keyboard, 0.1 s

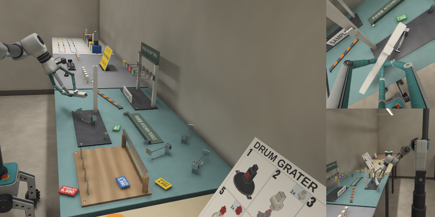R -418 472 1292, 49 84 21, -54 48 -69, 12, tips 0 -19 199, 5 8 196, -4 8 196. Base. Camera 589, 3 37 93, 100 -9 0

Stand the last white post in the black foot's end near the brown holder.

> d5 r8 s25 q2 l4 x12
